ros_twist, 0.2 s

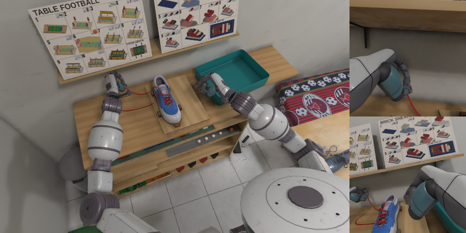R 809 -103 985, 52 63 -58, 85 -33 41, 0, tips 30 55 100, 26 60 154, 8 54 93. L 1063 236 902, 56 -50 -66, -83 -35 -44, 0, tips 25 -49 134, 30 -64 136, 9 -55 78. Base. Camera 176 271 1826, 51 -20 -84, -37 -93 0

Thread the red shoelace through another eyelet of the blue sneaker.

right_twist: {linear: {x: 0.000, y: 0.000, z: 0.000}, angular: {x: 0.00, y: 0.00, z: 0.00}}
right_gripper: {position: 0.000}
right_thumb: {thumb_x: 0.000, thumb_y: 0.000, thumb_z: 0.000}
right_index: {index_x: 0.000, index_y: 0.000, index_z: 0.000}
right_middle: {middle_x: 0.000, middle_y: 0.000, middle_z: 0.000}
left_twist: {linear: {x: -0.072, y: 0.014, z: -0.072}, angular: {x: 0.32, y: 0.29, z: 0.09}}
left_gripper: {position: 0.000}
left_thumb: {thumb_x: 0.000, thumb_y: 0.000, thumb_z: 0.000}
left_index: {index_x: 0.000, index_y: 0.000, index_z: 0.000}
left_middle: {middle_x: 0.000, middle_y: 0.000, middle_z: 0.000}
cmd_vel: {linear: {x: 0.000, y: 0.000}, angular: {z: 0.00}}
